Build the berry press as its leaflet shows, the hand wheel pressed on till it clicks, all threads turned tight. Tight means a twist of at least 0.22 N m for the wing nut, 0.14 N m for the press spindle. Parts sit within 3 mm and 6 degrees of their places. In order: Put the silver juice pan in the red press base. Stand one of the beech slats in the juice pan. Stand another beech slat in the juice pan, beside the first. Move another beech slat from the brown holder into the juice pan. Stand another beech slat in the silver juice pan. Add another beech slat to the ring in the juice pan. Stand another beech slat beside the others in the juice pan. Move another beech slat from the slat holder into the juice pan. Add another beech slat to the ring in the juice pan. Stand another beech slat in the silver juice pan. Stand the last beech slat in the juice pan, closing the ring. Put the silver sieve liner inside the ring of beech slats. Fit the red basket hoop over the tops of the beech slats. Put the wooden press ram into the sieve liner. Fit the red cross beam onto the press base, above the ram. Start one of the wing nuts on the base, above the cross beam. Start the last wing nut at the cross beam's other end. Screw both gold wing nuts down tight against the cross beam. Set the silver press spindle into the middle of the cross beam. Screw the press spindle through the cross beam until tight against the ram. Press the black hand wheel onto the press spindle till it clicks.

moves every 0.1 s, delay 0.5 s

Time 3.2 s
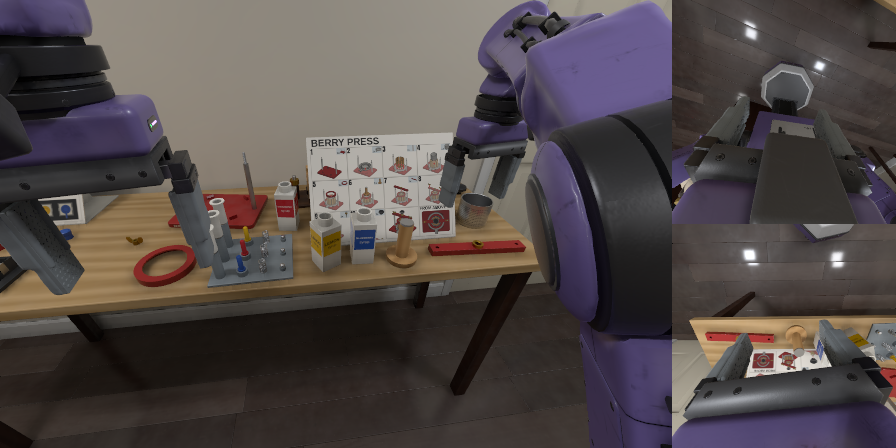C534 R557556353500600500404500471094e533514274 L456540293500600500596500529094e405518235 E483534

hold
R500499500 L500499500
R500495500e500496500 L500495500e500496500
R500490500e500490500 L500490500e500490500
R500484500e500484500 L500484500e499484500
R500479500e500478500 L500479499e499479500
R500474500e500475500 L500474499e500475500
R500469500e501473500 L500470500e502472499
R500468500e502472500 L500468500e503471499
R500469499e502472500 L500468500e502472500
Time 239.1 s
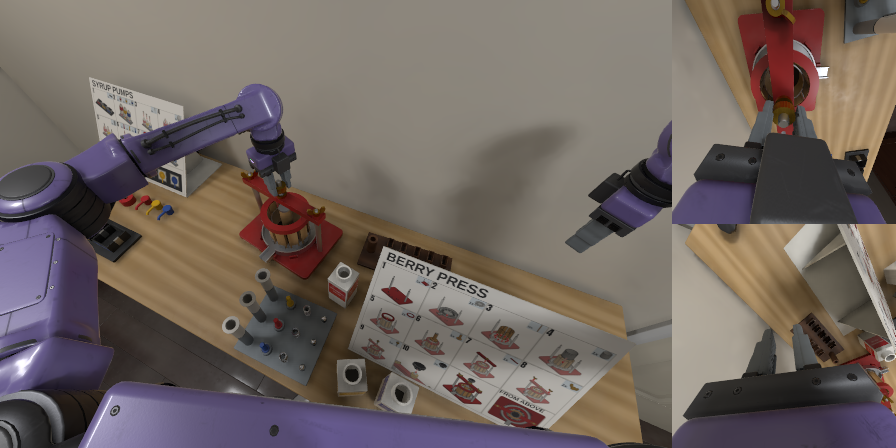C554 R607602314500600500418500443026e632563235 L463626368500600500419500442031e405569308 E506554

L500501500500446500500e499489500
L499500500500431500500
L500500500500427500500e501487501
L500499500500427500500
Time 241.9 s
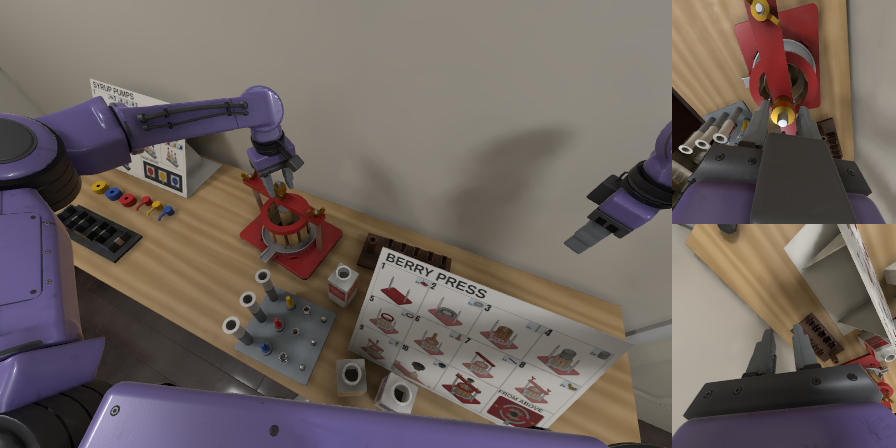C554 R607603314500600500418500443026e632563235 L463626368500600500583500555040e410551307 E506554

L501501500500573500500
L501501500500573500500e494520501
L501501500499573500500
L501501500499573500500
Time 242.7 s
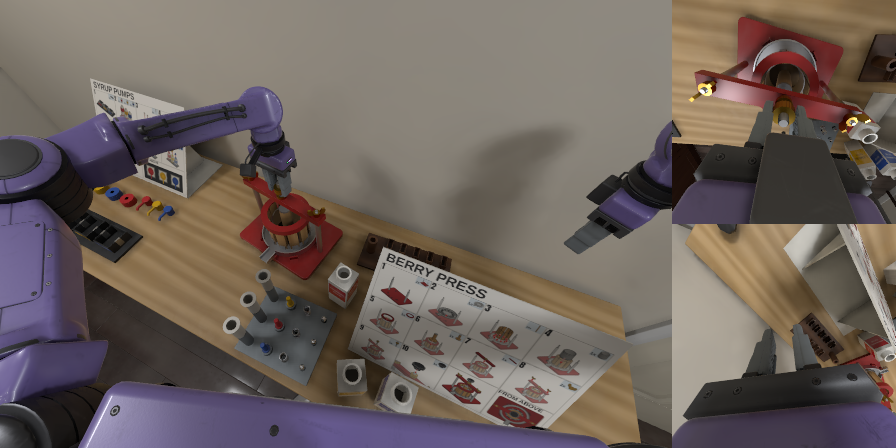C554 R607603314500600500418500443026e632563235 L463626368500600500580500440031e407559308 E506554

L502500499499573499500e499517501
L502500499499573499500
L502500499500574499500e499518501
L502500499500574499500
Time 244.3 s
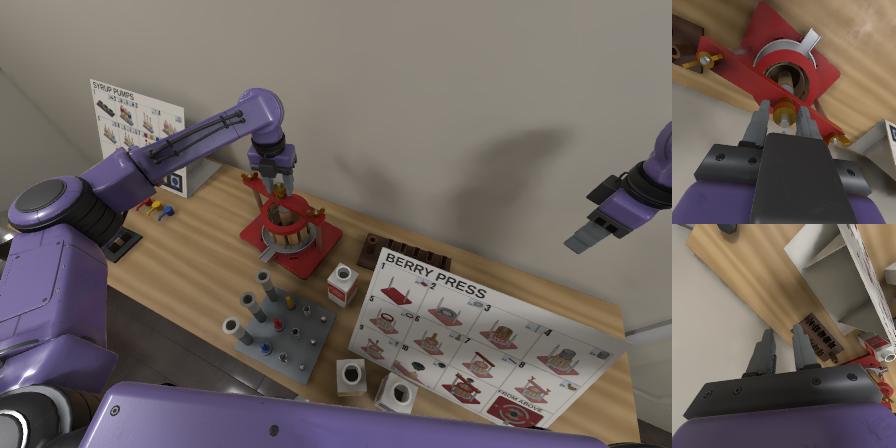C554 R607603314500600500418500443026e632563235 L463627368500600500400500506040e405575308 E506554

L500500500500427500500e502485500
L500499500500427501500
L500500499499427500500e503487500
L499499500500427500500
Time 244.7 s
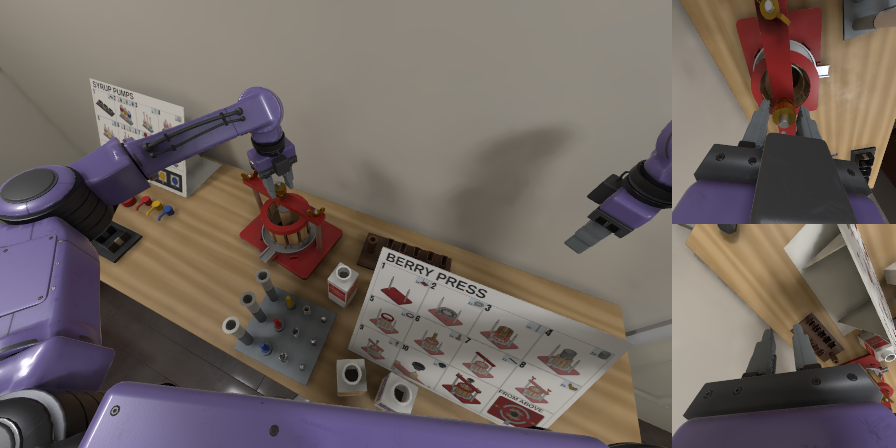C554 R607603314500600500418500443026e632563235 L463627368500600500428500430040e405570308 E506554

L499500500500427500500e503486499
L499499500500427501500
L500500500500427500500e504486499
L500499500500427500500
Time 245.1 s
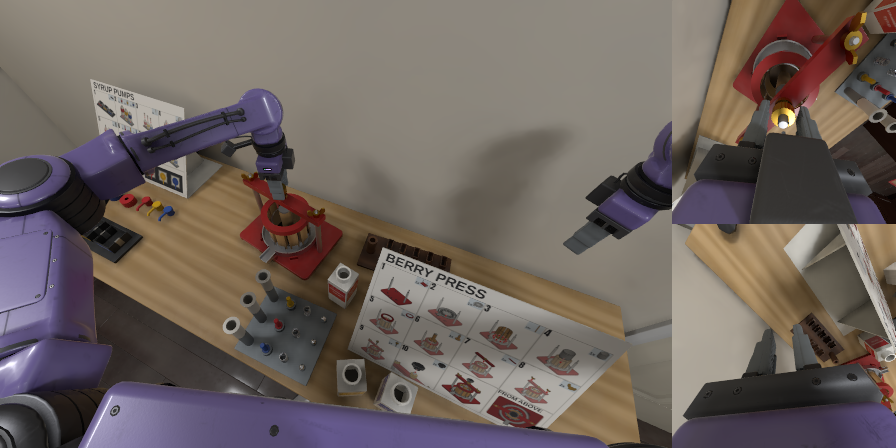C554 R607603314500600500418500443026e632563235 L463627368500600500504500400040e405565308 E506554

L500500500500427500500e505485499
L500500500500427500500
L499500500500435500488e506486499
L500500500500474500500
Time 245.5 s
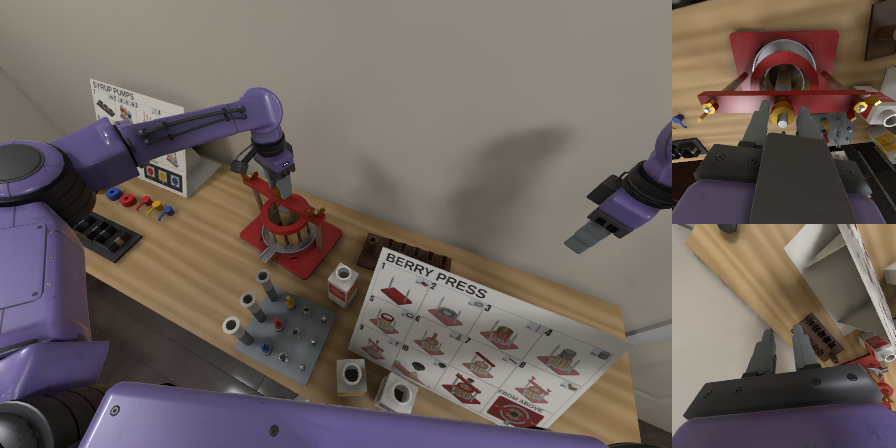C554 R607603314500600500418500443026e632563235 L463627368500600500577500436040e407560308 E506554

L500500499500518500500e497506500
L501500499500554500500
L501500499500569500500e493519502
L501500499500573500496
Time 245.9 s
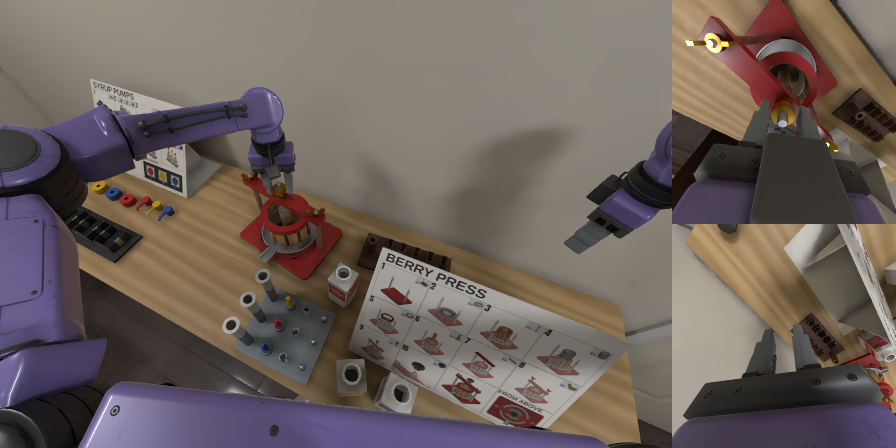C554 R607603314500600500418500443026e632563235 L463627368500600500599500514040e408554308 E506554

L501500499499574499500
L501500499499574499500e495517501
L501500499499574499500
L501500499500574499500e495520501
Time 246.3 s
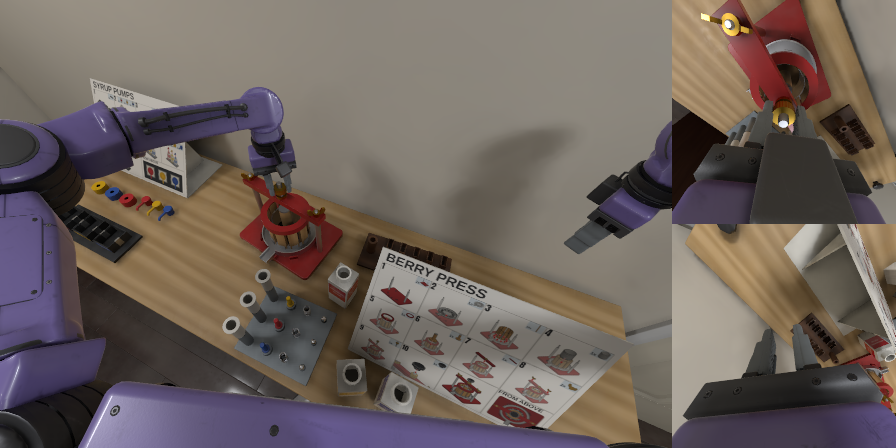C554 R607603314500600500418500443026e632563235 L463627368500600500598500519031e409554307 E506554

L501500499500574499500
L501500499500574499500
L501500499500574499500e498516501
L501500499500574500500
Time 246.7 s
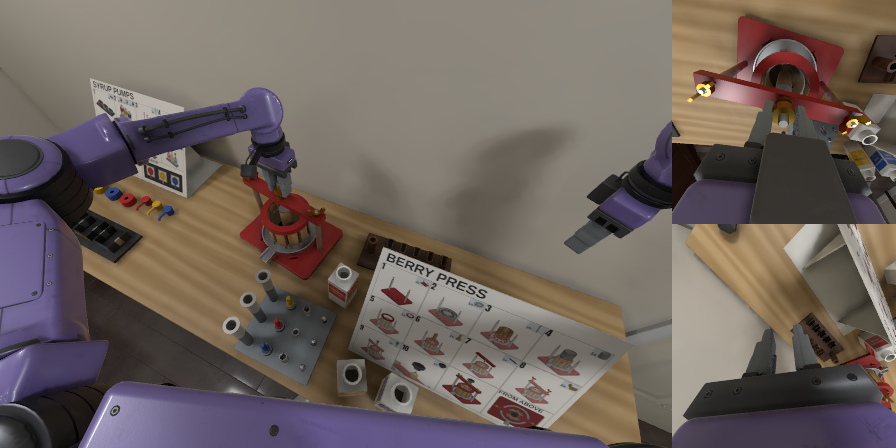C554 R607603314500600500418500443026e632563235 L463627368500600500580500440031e407559308 E506554

L501500499499574500500e500517501
L501500499499575500500
L501500499499575499500e500517501
L501500499499574499500
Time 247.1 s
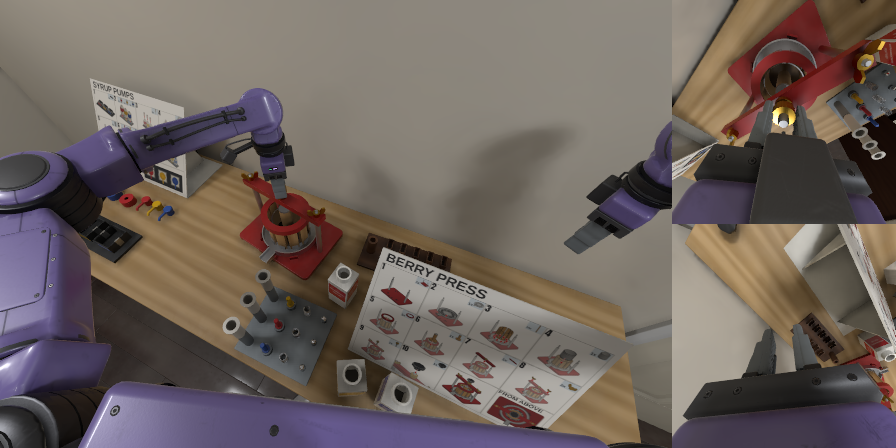C554 R607603314500600500418500443026e632563235 L463627368500600500510500400031e405565308 E506554

Re501500500 L501500499500574499500e500517500
L501500499500574499500
L501499499500570499500e501515500
Re499497500 L501499499500551499500
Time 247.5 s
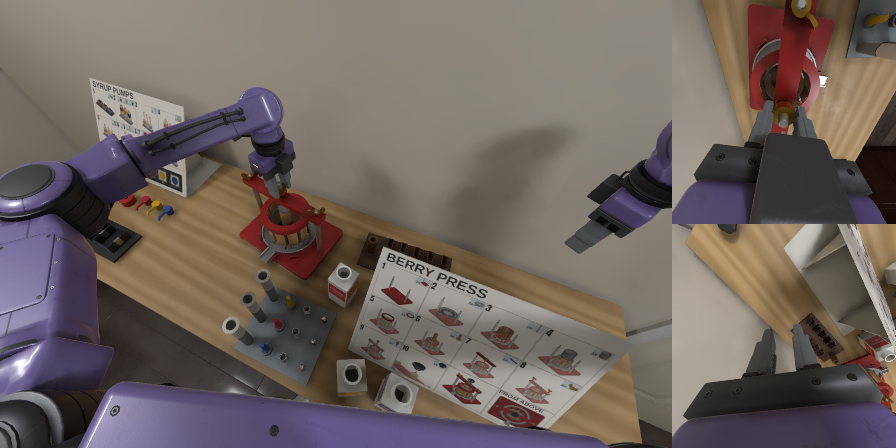C554 R607602314500600500418500443026e632563235 L463627368500600500433500426031e405569308 E506554

hold
hold
hold
hold
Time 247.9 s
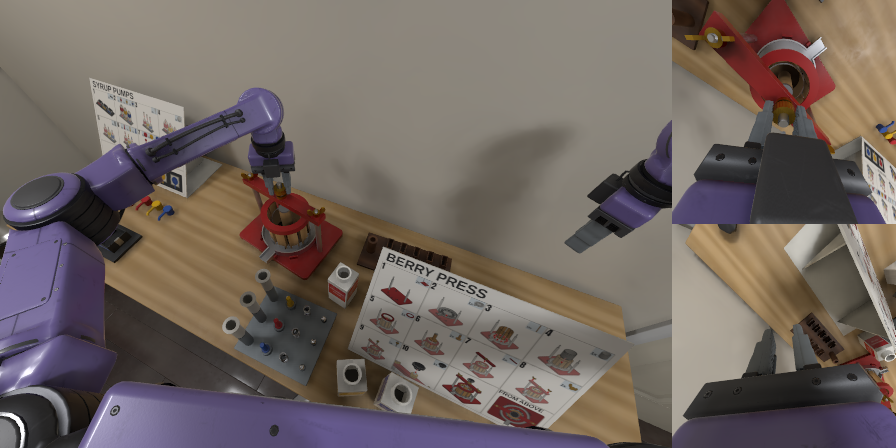C554 R607603314500600500418500443026e632564235 L463628368500600500400500501031e405575308 E506554

hold
L501499499500477500510
L501499499500454500509e499490500
L501499499500435500500
